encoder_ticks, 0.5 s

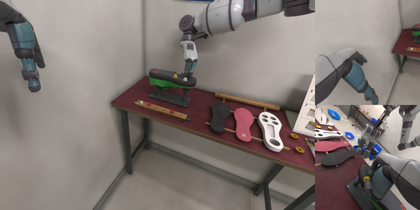R joints 95 47 -106 71 125 -91 -128, 659 -346 160, 1 2 -100, -83 55 0, 7, tips 24 38 133, 26 77 136, 9 54 93. L joints 34 31 -3 136 32 -115 26, 538 270 336, 0 0 -100, -100 0 0, 119, tips 21 13 152, 30 -130 154, 6 -130 154. Torso joints 554. Base. Camera 86 195 497, 69 -43 -58, -50 -86 4
3134,2577,842,2853,3468,1010,592,7,24,38,133,26,77,136,9,54,93,2431,2396,2015,3595,2412,739,2341,119,21,13,152,30,-130,154,6,-130,154,554,0,0,2048

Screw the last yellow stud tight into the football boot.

3156,2522,801,2850,3368,908,379,1,24,42,132,27,70,134,9,54,91,2433,2395,2016,3595,2413,739,2341,119,21,13,152,30,-130,154,6,-130,154,554,0,0,2048
